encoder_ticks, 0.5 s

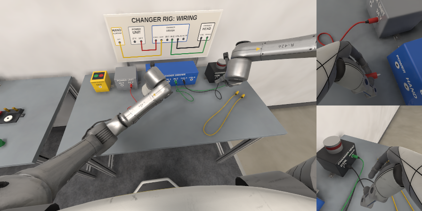R joints 85 81 -102 111 -131 68 -20, 610 -423 147, 51 19 -84, 12 -98 -15, 10, tips 17 32 122, 18 70 123, 7 47 80, -11 44 71. L joints 42 2 -45 85 9 -102 159, 679 -53 54, 47 -49 -73, -5 -84 54, 0, tips 18 -40 121, 20 -63 122, 7 -48 68, -11 -47 60. Torso joints 757. Base. Head -7 53. Camera 130 -12 627, 60 -7 -80, -12 -99 0
3016,2966,883,3312,561,2817,1820,10,17,32,122,18,70,123,7,47,80,-11,44,71,2529,2070,1531,3019,2151,892,3862,0,18,-40,121,20,-63,122,7,-48,68,-11,-47,60,757,0,0,2048,1970,2650

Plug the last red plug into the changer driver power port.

3017,2967,884,3313,562,2817,1820,10,16,33,122,18,69,123,7,47,80,-11,44,71,2553,2034,1569,2923,2130,922,3914,0,20,-59,113,23,-44,111,7,-49,67,-11,-47,60,757,0,0,2048,1970,2649
